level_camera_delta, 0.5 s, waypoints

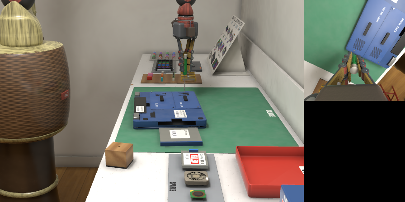R 130 374 1767, 0 100 1, -87 0 -50, 13. Base. Camera 511, 0 28 96, 100 1 0

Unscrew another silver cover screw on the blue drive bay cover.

R500506502500619500487 B500500500
